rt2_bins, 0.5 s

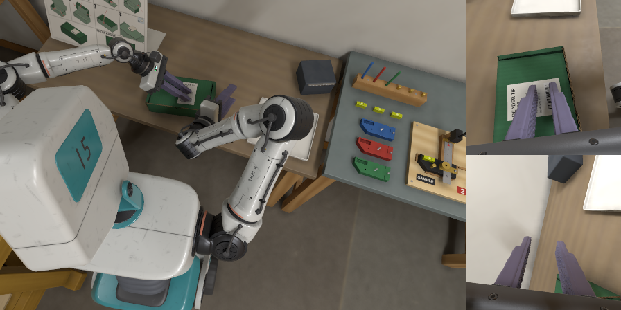R 496 -182 156, 90 -31 -32, -34 -1 -94, 40. L 519 -20 76, 3 -65 -76, -100 -4 -1, 20. Base. Camera -16 -227 929, 37 1 -93, 15 -99 5

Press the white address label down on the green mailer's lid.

0 128 128 128 128 128 128 175 126 148 168 129 128 128 136 128 128 128
